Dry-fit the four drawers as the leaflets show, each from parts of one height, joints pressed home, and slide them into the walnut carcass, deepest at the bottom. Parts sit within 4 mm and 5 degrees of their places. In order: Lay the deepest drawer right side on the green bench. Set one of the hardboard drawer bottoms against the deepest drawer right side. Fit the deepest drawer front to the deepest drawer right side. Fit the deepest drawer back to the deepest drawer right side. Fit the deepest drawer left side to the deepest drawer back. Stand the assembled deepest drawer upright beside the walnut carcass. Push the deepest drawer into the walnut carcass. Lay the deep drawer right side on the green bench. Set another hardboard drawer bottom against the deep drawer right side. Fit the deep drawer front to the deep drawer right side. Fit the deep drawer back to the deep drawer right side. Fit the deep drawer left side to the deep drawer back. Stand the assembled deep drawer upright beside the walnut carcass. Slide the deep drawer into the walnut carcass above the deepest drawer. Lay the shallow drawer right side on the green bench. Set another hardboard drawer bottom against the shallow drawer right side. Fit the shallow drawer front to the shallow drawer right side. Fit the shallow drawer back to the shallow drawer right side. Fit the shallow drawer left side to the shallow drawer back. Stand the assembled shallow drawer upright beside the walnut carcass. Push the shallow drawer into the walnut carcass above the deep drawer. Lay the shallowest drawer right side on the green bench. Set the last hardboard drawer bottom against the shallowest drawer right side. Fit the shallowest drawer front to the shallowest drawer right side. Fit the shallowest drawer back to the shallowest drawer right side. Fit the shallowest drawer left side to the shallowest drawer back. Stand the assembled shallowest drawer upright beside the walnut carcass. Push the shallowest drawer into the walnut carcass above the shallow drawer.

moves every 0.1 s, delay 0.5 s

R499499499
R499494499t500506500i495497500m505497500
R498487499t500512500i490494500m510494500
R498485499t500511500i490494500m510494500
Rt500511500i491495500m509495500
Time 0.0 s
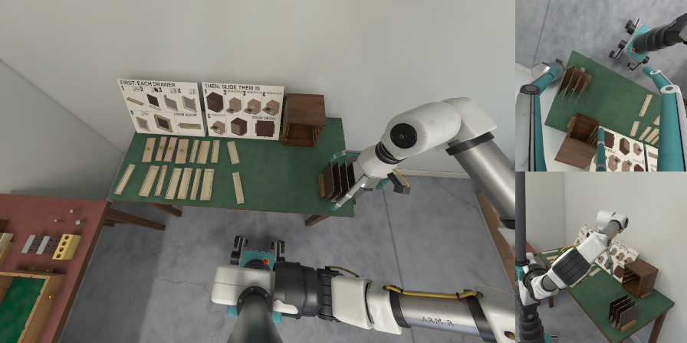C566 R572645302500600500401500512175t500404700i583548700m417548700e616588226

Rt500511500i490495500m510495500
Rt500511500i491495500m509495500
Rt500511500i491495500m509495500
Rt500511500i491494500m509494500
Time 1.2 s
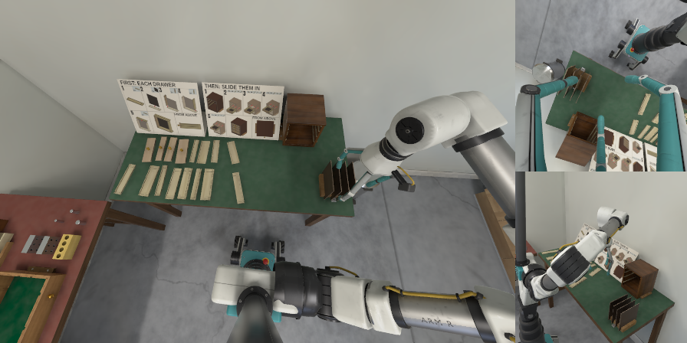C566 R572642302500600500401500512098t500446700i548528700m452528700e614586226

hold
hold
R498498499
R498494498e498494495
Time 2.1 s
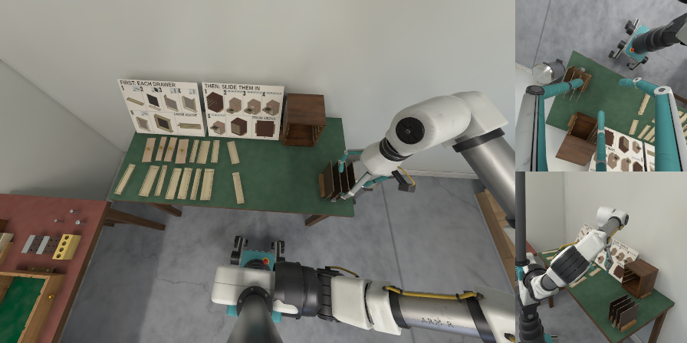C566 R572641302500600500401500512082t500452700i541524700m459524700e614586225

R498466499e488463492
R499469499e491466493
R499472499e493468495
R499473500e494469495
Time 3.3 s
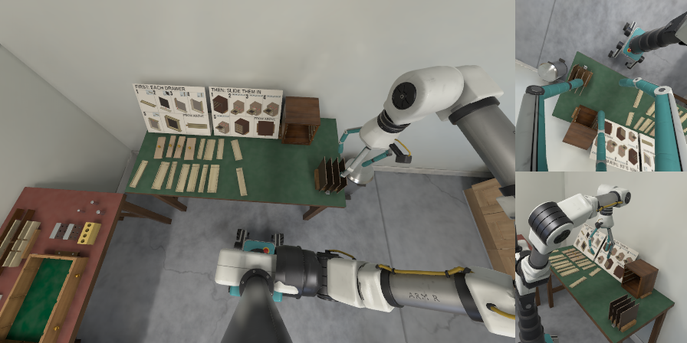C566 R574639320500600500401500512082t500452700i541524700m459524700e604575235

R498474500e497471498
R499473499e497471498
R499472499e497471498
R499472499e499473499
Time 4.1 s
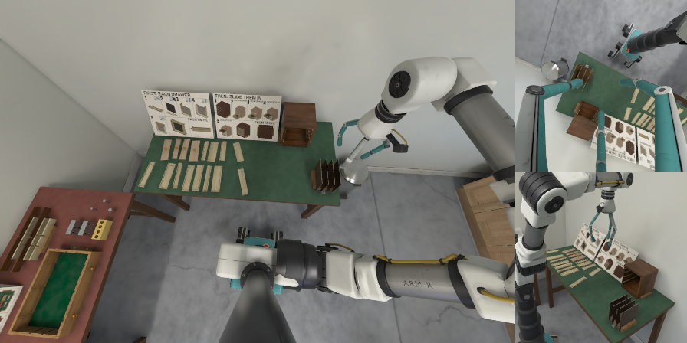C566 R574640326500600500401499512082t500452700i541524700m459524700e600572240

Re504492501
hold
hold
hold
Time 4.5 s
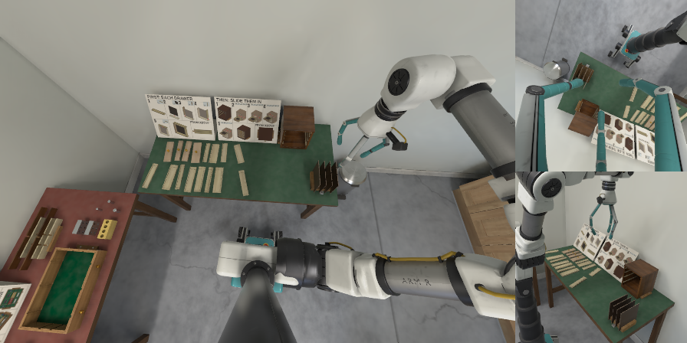C566 R575640327500600500401500512082t500452700i541524700m459524700e600572241

B501502500
B502509501
B504519501
R493498500499500499500 B506530502
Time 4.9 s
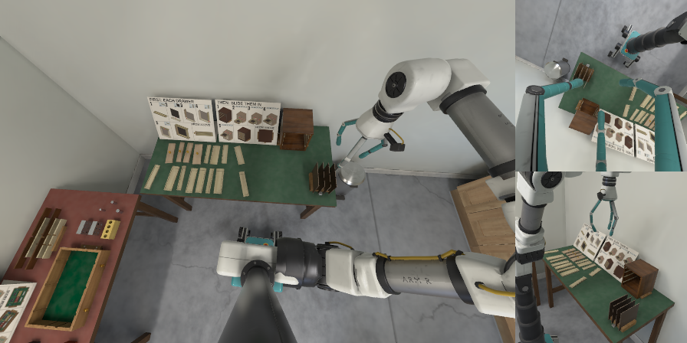C566 R575642328500600500401500512082t500452700i541524700m459524700e600573241

B508540503
B510548503
R492497500 B511555503
B512560504
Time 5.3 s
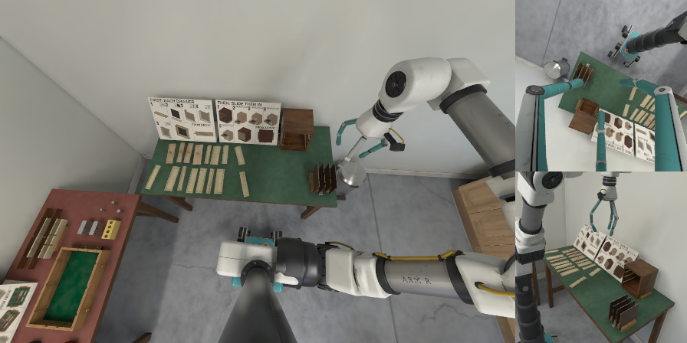C566 R573642328499600501401499512082t500452700i541524700m459524700e596573242

B513563505
B514565505
B514566504
B514565504
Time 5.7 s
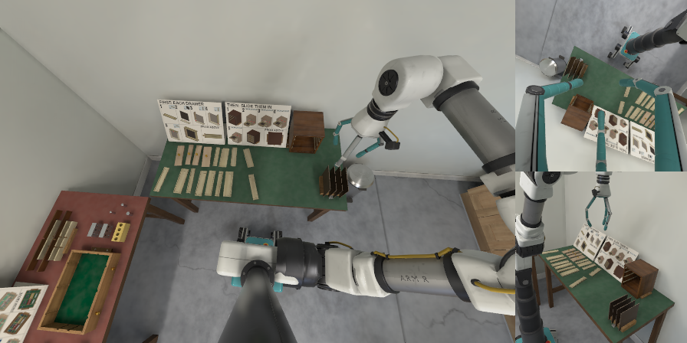C566 R571642328500600500401500512082t500452700i541524700m459524700e594572243

B513563505
B512560504
B511555504
B510547503
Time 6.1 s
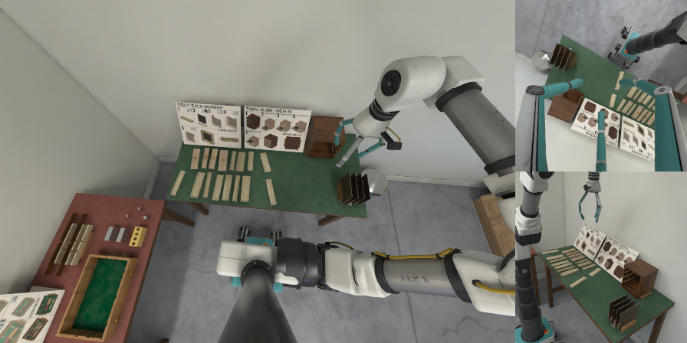C566 R573642328500600500401500512082t500452700i541524700m459524700e598573242

B508539503
B506530502
B504520501
B502509501
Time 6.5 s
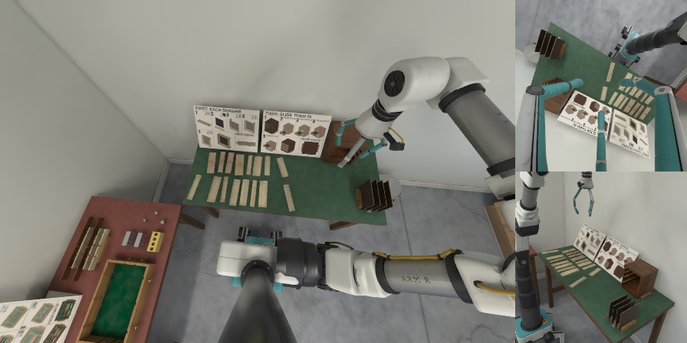C566 R575641327500600500401500512082t500452700i541524700m459524700e601573241

hold
hold
hold
hold
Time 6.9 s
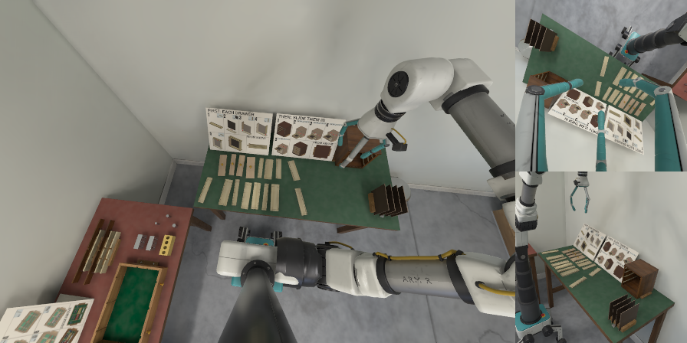C567 R577641327500600500401501512082t500452700i541524700m459524700e604574241

hold
hold
hold
hold
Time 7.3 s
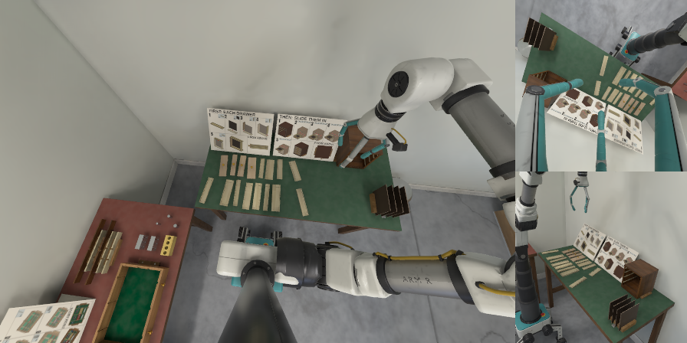C566 R576642327500600500401500512082t500452700i541524700m459524700e601574241

hold
hold
hold
R500499498
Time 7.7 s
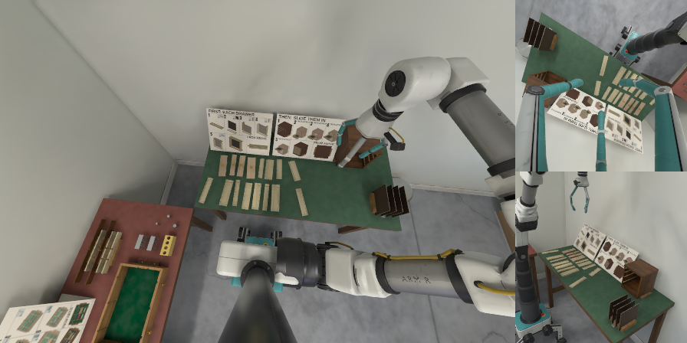C566 R575642328500600500401500512082t500452700i541524700m459524700e600573242

R503498496501499501500
R508498493501498502500
R513498490502497503500
R518498487502496503500e518513480
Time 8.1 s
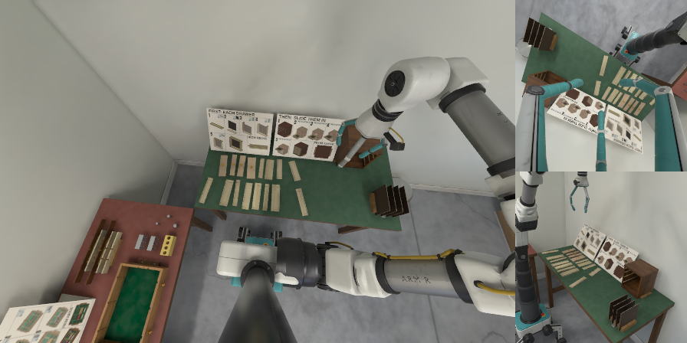C566 R575642328500600500401500512082t500452700i541524700m459524700e600573242

R522499484503495504500e521517475
R525501481504494505500e525522472
R527504478504492507500e531529470
R529508477505490508500e534535469
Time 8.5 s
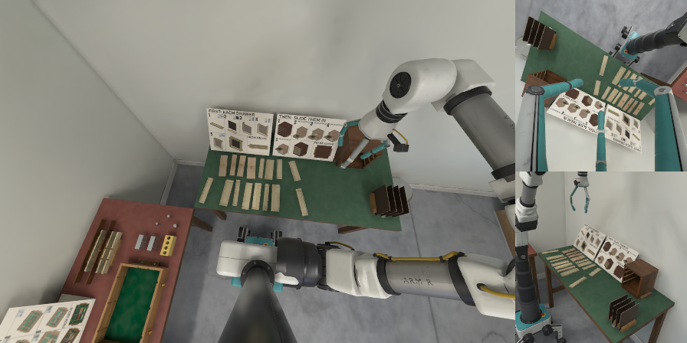C566 R577641326498600501401498510082t500452700i541524700m459524700e603575239

R528513476505488509500e536541470
R526517477506485509500e537548471
R521522478506483510500e538554475
R517526481507480510500e539560479
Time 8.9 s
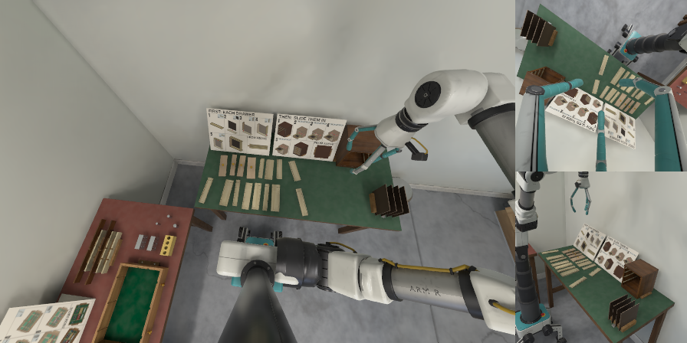C566 R585642321492600505400492503082t500452700i541524700m459524700e611582231

R510530484508477510500e538565486
R503534488509474510500e537569493
R495536493510470510500e535572502
R487536499511467509500e532572512
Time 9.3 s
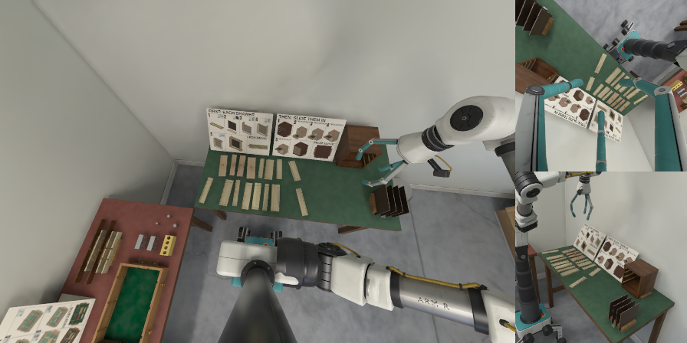C566 R594647314479597509403481486082t500452700i541524700m459524700e622596221

R478536504512464508500e529573523
R470534508513462507500e524569533
R462530511514460506500e519564543
R456526514515458504500
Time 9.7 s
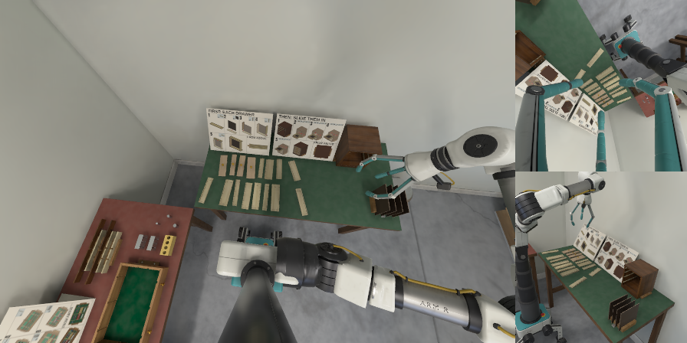C566 R595658310464593511415472456082t500452700i541524700m459524700e634619218

R450521515516456502500e508546557
R447517514517455500500
R444513513517454498500
R444510511518454497500e491521569
